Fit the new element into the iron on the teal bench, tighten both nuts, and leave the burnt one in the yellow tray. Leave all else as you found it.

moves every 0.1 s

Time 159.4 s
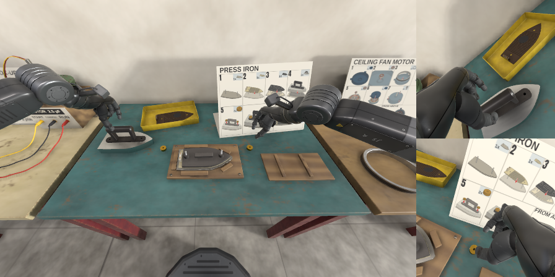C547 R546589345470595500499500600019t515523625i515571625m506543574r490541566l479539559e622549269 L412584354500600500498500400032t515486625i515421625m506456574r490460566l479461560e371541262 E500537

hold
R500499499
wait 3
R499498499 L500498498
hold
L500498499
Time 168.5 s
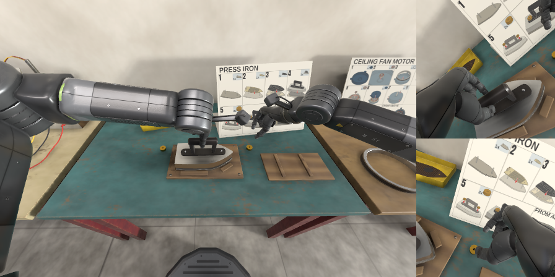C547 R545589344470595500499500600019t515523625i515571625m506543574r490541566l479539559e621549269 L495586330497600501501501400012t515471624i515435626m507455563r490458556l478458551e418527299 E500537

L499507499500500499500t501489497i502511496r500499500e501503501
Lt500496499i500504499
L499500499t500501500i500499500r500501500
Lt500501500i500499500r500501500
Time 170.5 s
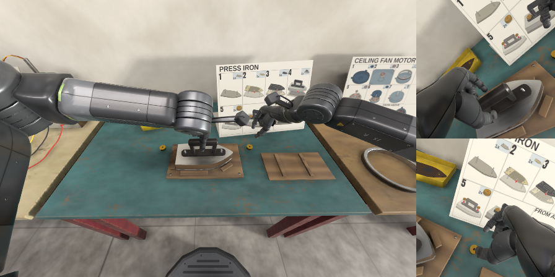C547 R545588344470595500499500600019t515523625i515571625m506543574r490541566l479539559e621549268 L496585329498600501501501400027t515482624i515424626m506457574r490460566l479461559e418527299 E500537

L491475502501500498500
L477473506500500496500
L461479511500500493500
L451490515500500490500e447511474
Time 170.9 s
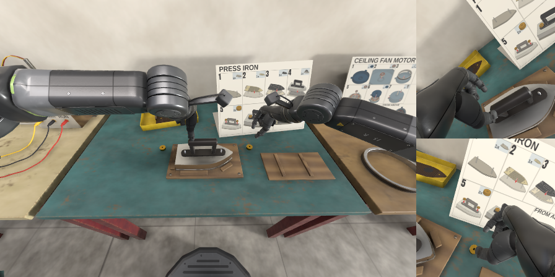C547 R545588344470595500499500600019t515523625i515571625m506543574r490541566l479539559e621549269 L485576333505600501501501400027t515482624i515424626m506457574r490460566l479461559e407526294 E500537

L446500516500500489500e443517468
L445502517500500489500e449520466
L446506516500500488500e453522463
L449510516500499488500e461525465
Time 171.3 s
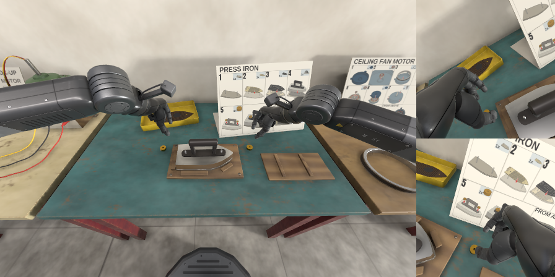C547 R546589344470595500499500600019t515523625i515571625m506543574r490541566l479539559e621549269 L464579341522598500501500400027t515482624i515424626m506457574r490460566l479461559e385534281 E500537

L457516513500499490500e470523470
L470523509500500494500e481519480
R500505499t500495499i499504500 L482529505501500497500e490515489
R501514499 L491531503
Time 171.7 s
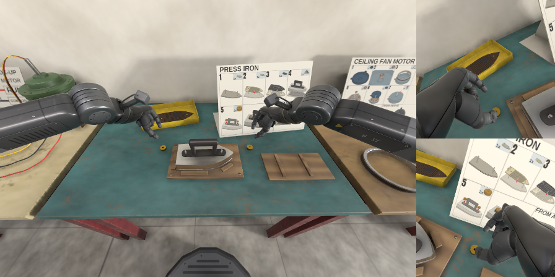C547 R546590344470596500499500600022t515521624i515573625m506543574r490541566l479539559e621549269 L453589345529596501501500400027t515482624i515424626m506457574r490460566l479461559e376542272 E500537

R501525499i500503500 L496532501
R501531499 L498534500
R500531499 L500531499
R500527499 L500526499
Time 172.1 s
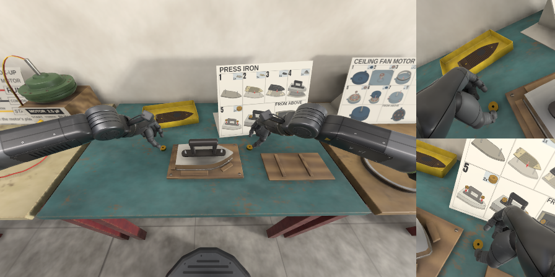C547 R546602344470595500499500600026t515518624i515575625m506543574r490541566l479539559e621554268 L452602345529596501501500400027t515482624i515424626m506457574r490460566l479461559e376547271 E500537

R500518499 L500517499500500500500
L500508499
hold
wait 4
R500499499 L501498499
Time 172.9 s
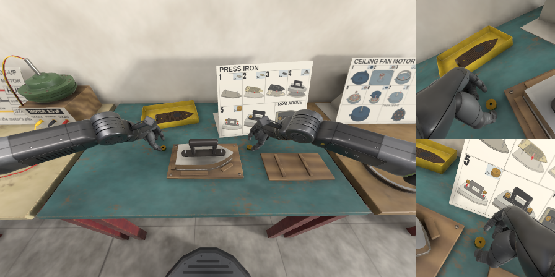C547 R546606344470595500499500600026t515518624i515575625m506543574r490541566l479539559e621556268 L452606345529596501502500400027t515482624i515424626m506457574r490460566l479461559e376550272 E500537

hold
hold
hold
R500506499e499499501 L500506499
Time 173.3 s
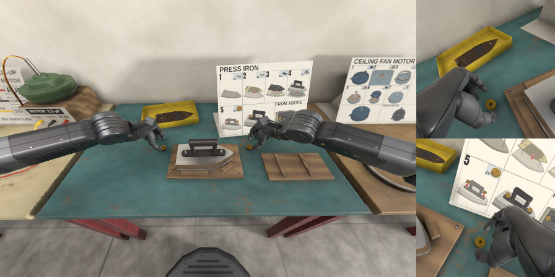C547 R546606344470595500499500600026t515518624i515575625m506543574r490541566l479539559e621556268 L453606345529596501502500400027t515482624i515424626m506457574r490460566l479461559e376550272 E500537

R501513499 L500513498
R501516499500499499500 L500517498
R501515499 L500515498
R500508499 L500508498
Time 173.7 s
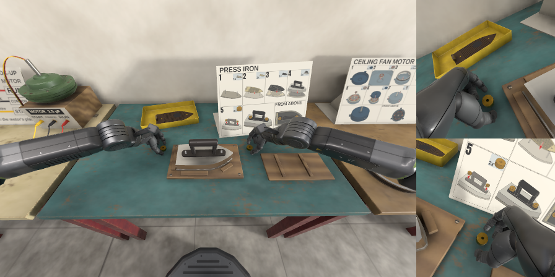C547 R546613344471596499498500600026t515518624i515575625m506543574r490541566l479539559e621557269 L452613345529596501502500400027t515482624i515424626m506457574r490460566l479461559e376552272 E500537

hold
hold
Rt501502501i500498500 Lt500497500i500504500
R500500499t501508501i500492500 Lt500492500i500509500
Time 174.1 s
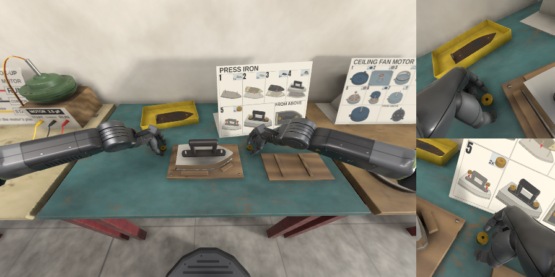C546 R546613344471596499498500600025t515519624i515574625m506543574r490541566l479539559e621558269 L453613345529596501502500400024t515481624i515426626m506457574r490460566l479461559e376553272 E500537

Rt500511500i500488500 Lt500488500i500513500
Rt500513500i500488500 Lt500489500i501513500
Rt500503499i500498499 L500500500t500491500i500507500
Rt500507498i501494498m500500499r500500499l500500499 Lt500500499i500504499
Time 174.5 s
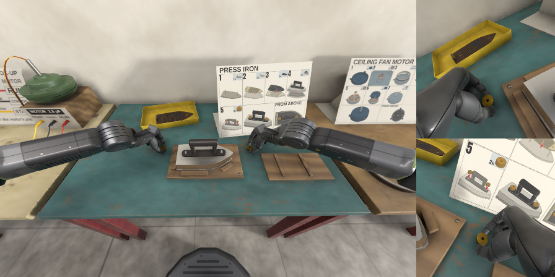C546 R546613345471596499498500600012t516527625i515564625m506543574r490541566l479539559e621558269 L453613345529596501502500400010t515472625i515436627m506457574r490460566l479461559e376553273 E500537

Rt500511497i501491497m500500497r500500497l500500497 Lt500495498i501507497m500500499r500500499l500499499
Rt500513497i501490497 Lt501491497i502511496m500500497r500500497l500499498
Rt500512497m500500497r500500497l501501497 Lt501487497i502512497l501500497
Ri501491498m500500497r500500497 Lt501488497i502510497m500500497r500500497l501500497
